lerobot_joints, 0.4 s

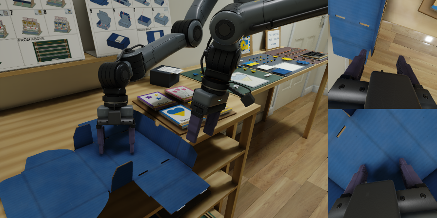R joints 41 -12 -1 41 -13 -71 -36, 658 -40 18, 16 25 -95, 84 -55 0, 74. L joints 81 29 -106 98 -64 -18 73, 488 119 85, 17 -6 -98, -98 -14 -17, 70. Torso joints 558. Base. Camera 913 476 423, -57 -69 -44, -78 62 3
{"right_j1.pos": 40.6, "right_j2.pos": -12.3, "right_j3.pos": -1.0, "right_j4.pos": 41.4, "right_j5.pos": -13.0, "right_j6.pos": -70.8, "right_j7.pos": -36.2, "right_grip.pos": 78, "left_j1.pos": 81.0, "left_j2.pos": 29.3, "left_j3.pos": -106.0, "left_j4.pos": 97.5, "left_j5.pos": -63.6, "left_j6.pos": -18.3, "left_j7.pos": 73.3, "left_grip.pos": 75, "t1.pos": 558.0, "forward.pos": 0.0, "left.pos": 0.0, "turn_left.pos": 0.0}

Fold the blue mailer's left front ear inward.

{"right_j1.pos": 39.8, "right_j2.pos": -12.2, "right_j3.pos": -1.5, "right_j4.pos": 41.4, "right_j5.pos": -12.8, "right_j6.pos": -70.3, "right_j7.pos": -36.3, "right_grip.pos": 79, "left_j1.pos": 81.8, "left_j2.pos": 28.0, "left_j3.pos": -107.9, "left_j4.pos": 102.2, "left_j5.pos": -68.1, "left_j6.pos": -18.9, "left_j7.pos": 76.0, "left_grip.pos": 75, "t1.pos": 557.8, "forward.pos": -0.1, "left.pos": 0.0, "turn_left.pos": 0.0}
